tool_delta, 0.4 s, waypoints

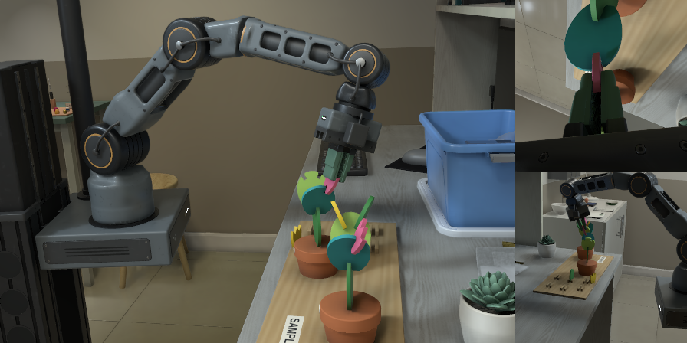R 120 280 940, -31 94 -13, 92 33 22, 6. Base. Camera 498, -1 28 96, 100 5 0

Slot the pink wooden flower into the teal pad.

R503500504499497499494 B500500500
